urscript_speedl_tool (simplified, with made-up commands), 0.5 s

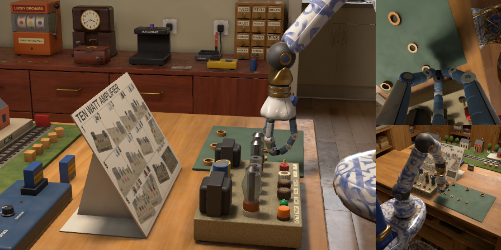R 238 527 1490, -1 100 0, 41 0 -91, 14, tips 0 -14 146, 13 8 146, -14 8 146. Base. Camera 594, 0 30 96, 100 0 0

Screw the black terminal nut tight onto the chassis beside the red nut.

speedl(in_tool([-0.054, 0.147, -0.091, -0.01, 0.00, 0.30]), a=5)
rq_move(255)
set_thumb([0.000, 0.000, 0.000])
set_index([0.000, 0.000, 0.000])
set_middle([0.000, 0.000, 0.000])
set_base([0.000, 0.000, 0.000])
